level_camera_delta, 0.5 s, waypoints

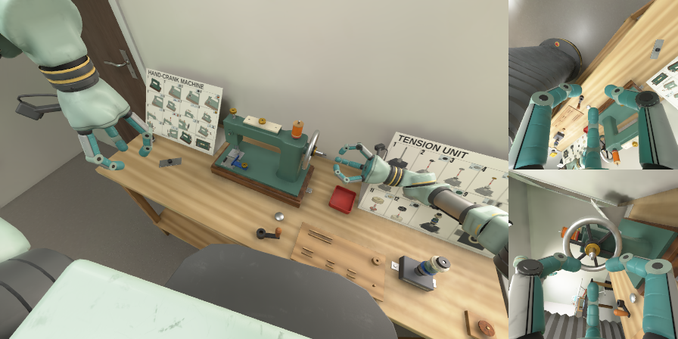R 264 483 439, -90 0 43, -11 97 -23, 39, tips 0 -28 132, 24 14 133, -24 14 132. L -259 298 287, 0 100 -1, -69 0 72, 40, tips 0 28 146, 24 -14 147, -24 -14 146. Base. Head 16 51. Camera 696, 0 77 63, 100 0 0

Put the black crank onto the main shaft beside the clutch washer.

R503500498500500500510t500492506i507504506m493504506 L499500500500500500501t500499500i500500500m501500500 B500500500
